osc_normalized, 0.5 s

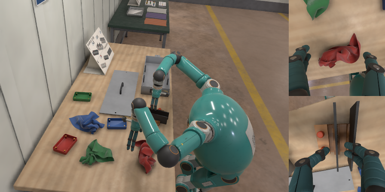R 409 -30 103, 0 0 -100, -9 100 0, 36, tips 0 -27 145, 12 26 146, -12 26 146. L 399 332 133, 0 0 -100, 0 -100 0, 126, tips 0 75 145, 12 -74 147, -12 -74 147. Base. Camera 99 1205 1087, 25 -77 -58, -93 -36 8

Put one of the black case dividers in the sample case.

[-0.007, 0.001, -0.041, 0.000, 0.000, 0.000, 0.65, 0.000, 0.049, -0.003, 0.000, -0.047, 0.000, 0.000, -0.047, 0.000, 0.000, 0.000, 0.000, 0.000, 0.000, 0.000, -1.00, 0.000, 0.000, 0.000, 0.000, 0.000, 0.000, 0.000, 0.000, 0.000, 0.000, 0.000, 0.000]
